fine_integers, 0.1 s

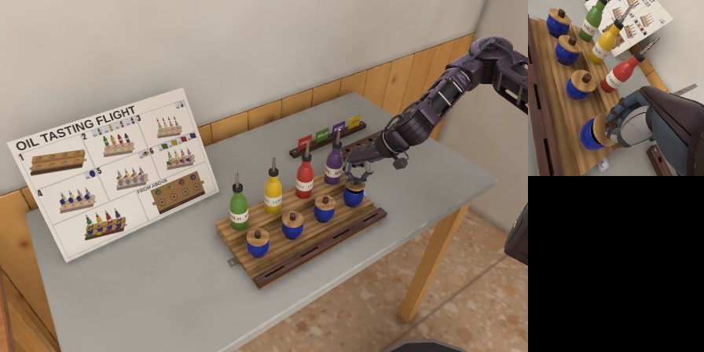R 470 -27 98, 0 0 -100, 94 35 0, 6, tips 13 30 104, 21 49 105, 4 49 105, -8 35 47, -18 35 43. Base. Camera 140 679 766, 51 -55 -66, -73 -68 0
46970,-2685,9819,-17857,-25796,38,636,1278,2974,10397,2051,4873,10481,446,4867,10509,-833,3526,4716,-1838,3459,4298,0,0,0

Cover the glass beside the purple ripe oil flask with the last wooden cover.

46979,-2706,9627,-17832,-25816,-19,0,1367,4414,9895,1878,4207,10243,440,4107,10173,-841,3502,4770,-1809,3464,4303,20,2,2
